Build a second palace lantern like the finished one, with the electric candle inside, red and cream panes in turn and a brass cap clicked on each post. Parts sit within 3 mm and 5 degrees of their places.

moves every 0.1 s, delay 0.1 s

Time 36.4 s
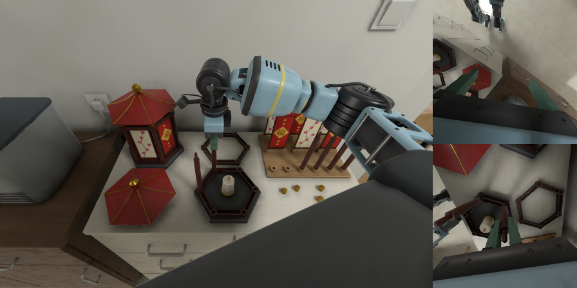C546 R500603348500600500499500600015e574557329 L428552258500600500408500461110e368521216 E477546

R500500500
hold
R507499500
R519500500
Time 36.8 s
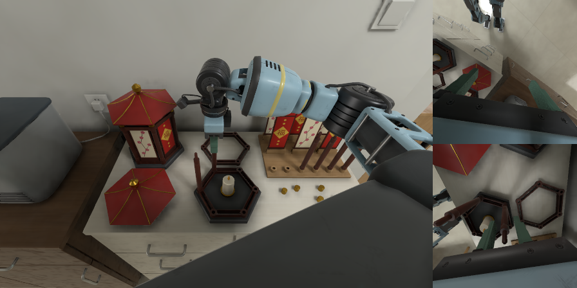C546 R500603348500600500499500600038e574557329 L428552258500600500408500461110e368521216 E477546

R534500501
R546501502
R551502502
R553502503
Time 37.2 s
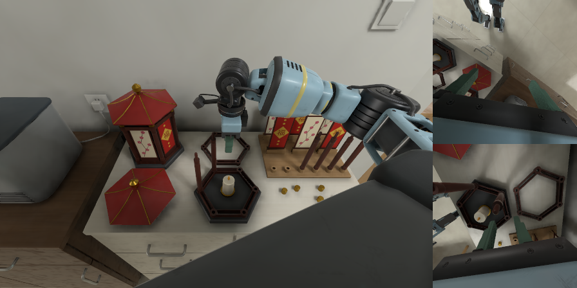C546 R513603348500600500499500600038e587557326 L428552258500600500408500461110e368521216 E477546

R553502503
R552502504
R552502503500500499503
R552502503
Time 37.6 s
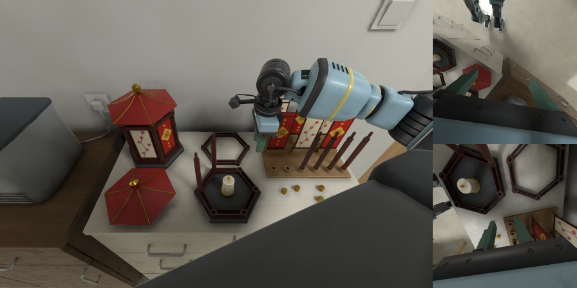C546 R536604350500600500499500600038e606555318 L428552258500600500408500461110e368521216 E477546

R552502503
R552501502
R548500501
R538501500
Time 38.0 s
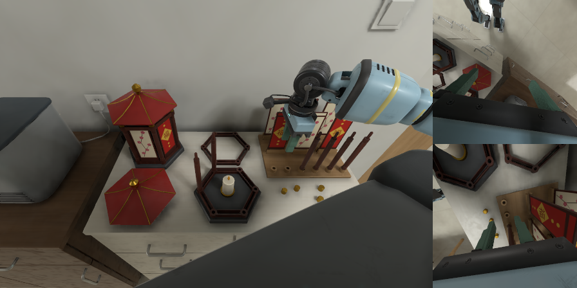C546 R559604351500600500499500600041e621551306 L428552258500600500408500461110e367521216 E477546

R524501500
R511500501
hold
R500500500
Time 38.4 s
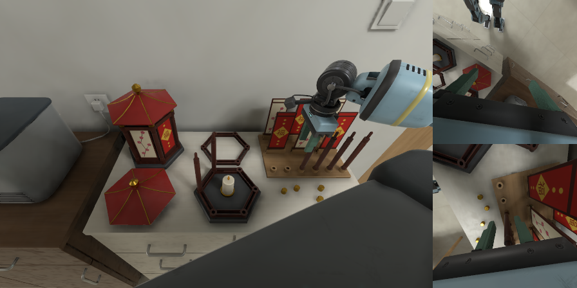C546 R571605352500600500499500600041e627549299 L428552258500600500408500461110e367521216 E477546

hold
hold
R510500500
R518500500500501500500
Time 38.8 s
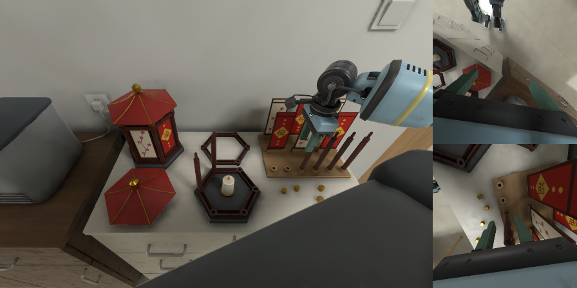C546 R571605352501600500499500600041e628549299 L428552258500600500408500461110e368521216 E477546

R517499500
R511500500
R506500500
hold
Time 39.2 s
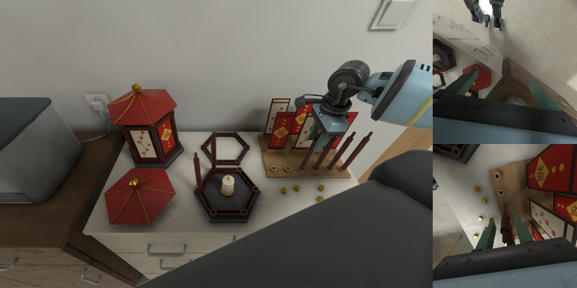C546 R578605352500600500500500600041e630547296 L428552258500600500408500461110e367521216 E477546

hold
R500500500500500500469
hold
hold
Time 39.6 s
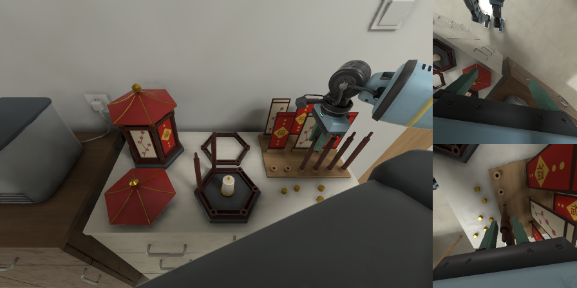C546 R578605352500600500500500600023e631547295 L428552258500600500408500461110e368521216 E477546

hold
R500498500
R500490500
R498480499
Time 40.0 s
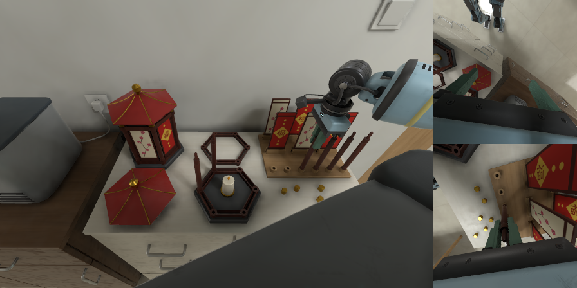C546 R578604351501600500499500600015e631547295 L428552258500600500408500461110e368521216 E477546

R488477493500500500490
R476480487
R465488482
R457496478e487502517
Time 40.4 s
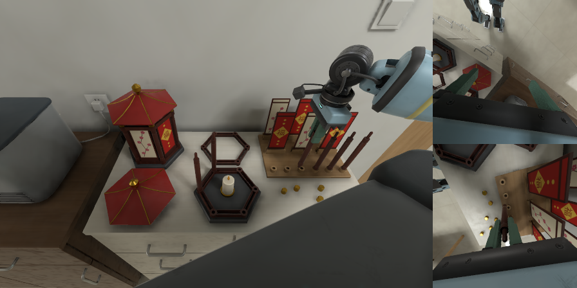C546 R571595348501600500500500600015e630546297 L428552258500600500408500461110e367521216 E477546

R455500477
R455500476
R456501476
R455500476
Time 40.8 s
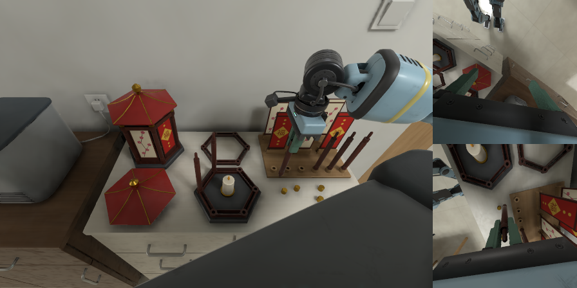C546 R552595337501600501500499600015e623548305 L428552258500600500408500461110e368521216 E477546

R455500477
R455500477e467505526
R456500476
R456500476
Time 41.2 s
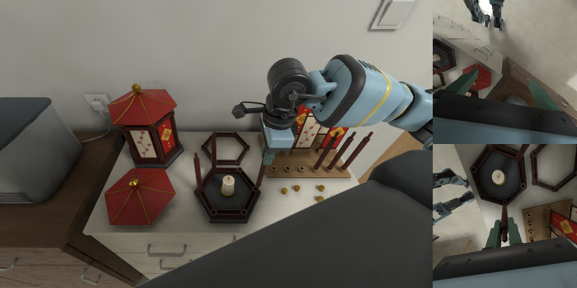C546 R532595326501600501500499600015e609552316 L428552258500600500408500461110e368521216 E477546

R456500477
R455500476
R455500476
R458501478e454496513
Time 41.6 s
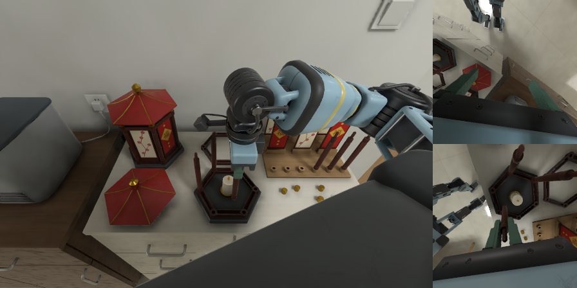C546 R512595316500600501500499600015e590555326 L428552258500600500408500461110e368521216 E477546

R468506483e467491509
R480509489e481496504
R491508495e491502502
R497503499
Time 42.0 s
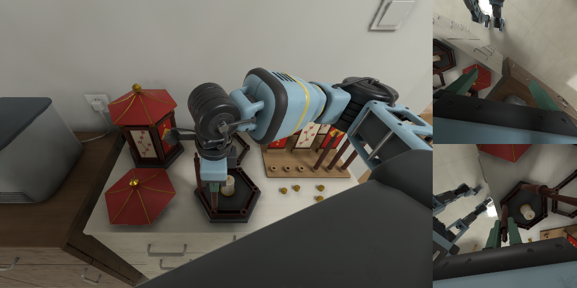C546 R500597309500600501500499600015e574553330 L428552258500600500408500461110e368521216 E477546

hold
hold
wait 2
R500501500
R500503500
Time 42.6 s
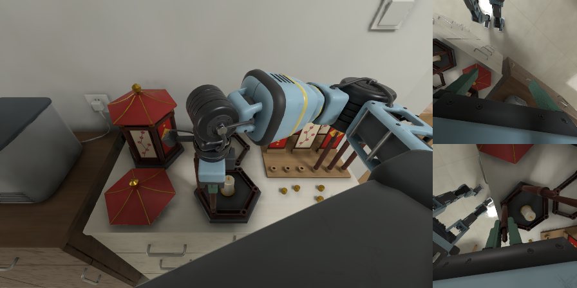C546 R500598309500600501500499600015e573554330 L428552258500600500408500461110e368521216 E477546

R500504500
R500504500
R500505500
R500505500
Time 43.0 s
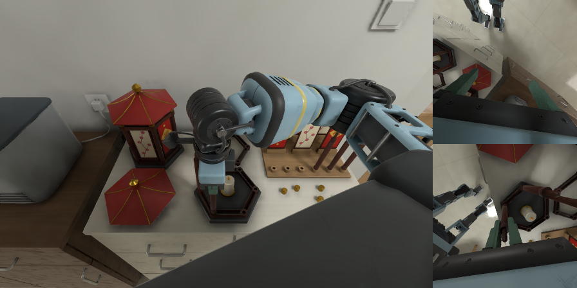C546 R500599309500600500500500600015e573554330 L428552258500600500408500461110e368521216 E477546

R500504500
R500504500
R500505500
R500505500
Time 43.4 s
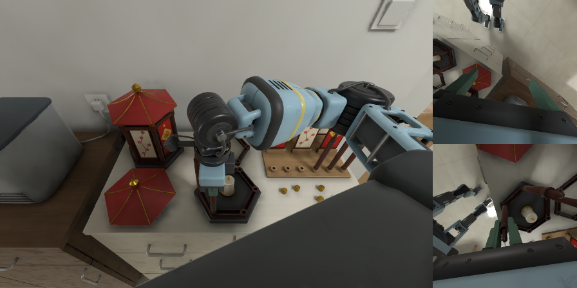C546 R500601309500600501500499600015e573556330 L428552258500600500408500461110e368521216 E477546

R500503500
hold
R500501500
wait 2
R500501500500500500523
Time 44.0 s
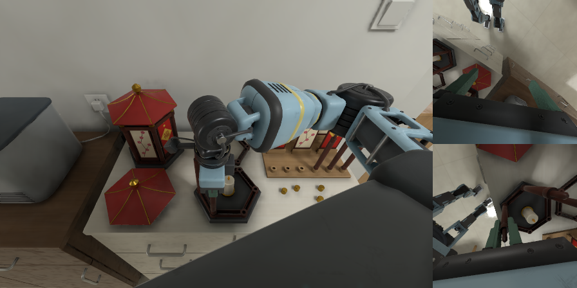C546 R500603309500600501500499600015e573556330 L428552258500600500408500461110e368521216 E477546

R503500500
R514500501
R527499503
R539500510
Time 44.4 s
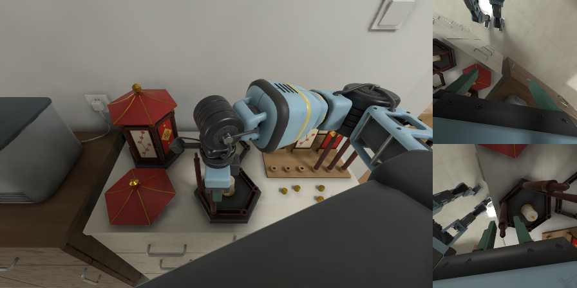C546 R504603309500600501500499600038e576556329 L428552258500600500408500461110e368521216 E477546

R545501519
R546501526
R544501529
R543502531
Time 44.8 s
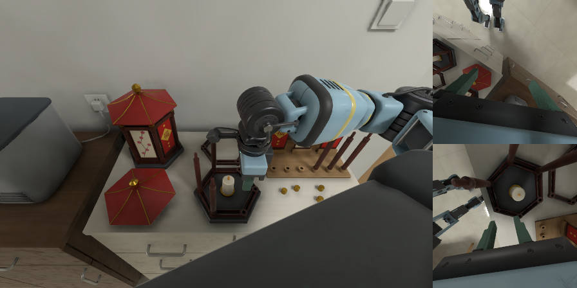C546 R523603319500600501500499600038e597555323 L428552258500600500408500461110e367521216 E477546

R543502531
R544501531
R543501531
R542501531
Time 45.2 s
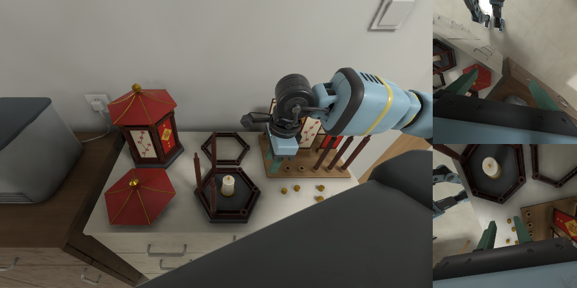C546 R542604332500600500500500600038e615552312 L428552258500600500408500461110e367521216 E477546

R543502531500499500503
R544502530
R545501528
R547501522
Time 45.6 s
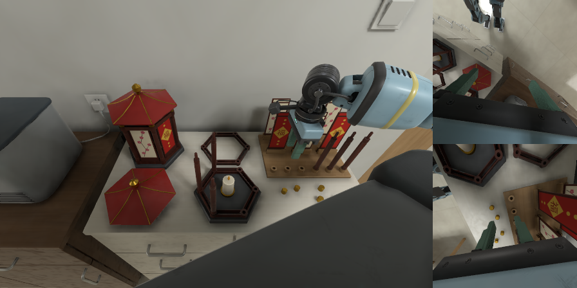C546 R561604346500600500499500600041e624549303 L428552258500600500408500461110e368521216 E477546

R548501515
R542500508
R533500502
R519500500
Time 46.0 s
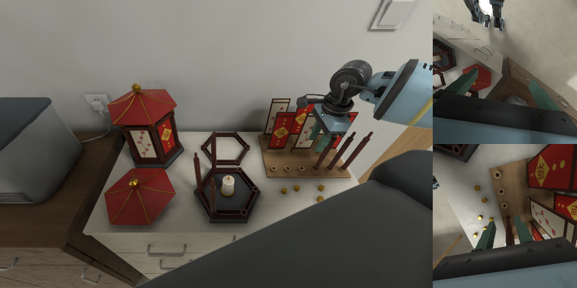C546 R580604352500600500499500600041e631546295 L428552258500600500408500461110e367521216 E477546

R506500500
hold
hold
hold
R509500500
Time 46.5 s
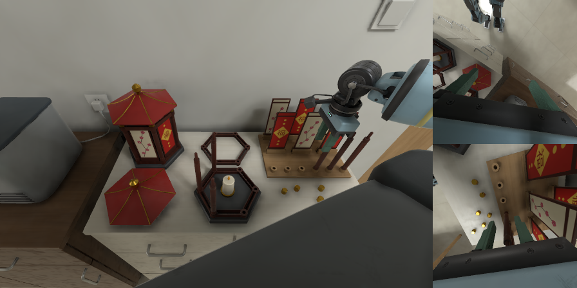C546 R584604352500600500499500600041e633545292 L428552258500600500408500461110e368521216 E477546

R517500500
R517500500500501499500
R512500500
R505500500500500500500
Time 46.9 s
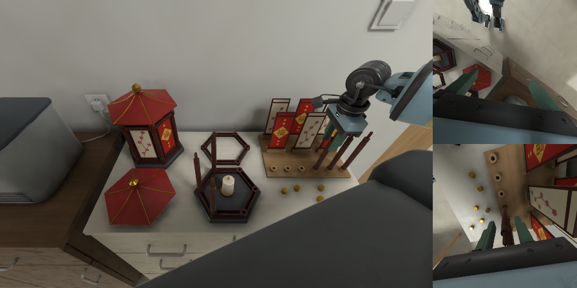C546 R589605352501600500499500600041e634544290 L428552258500600500408500461110e367521216 E477546

R501500500
hold
R500500500500500500469
hold
hold
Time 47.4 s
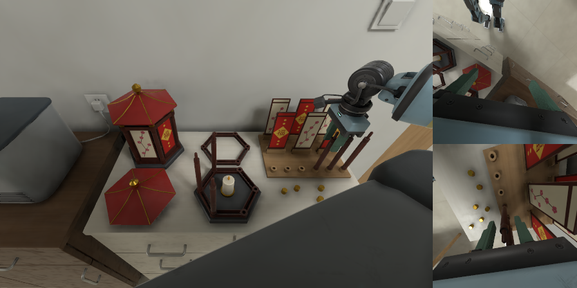C546 R590605352501600500499500600036e635544289 L428552258500600500408500461110e368521216 E477546

hold
hold
hold
R500498500
R500489500500500500490
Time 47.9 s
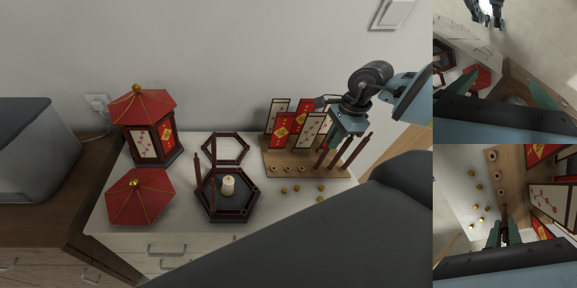C546 R590604352501600500499500600015e634544289 L428552258500600500408500461110e368521216 E477546

R498480500
R486478499
R471480499
R459488499
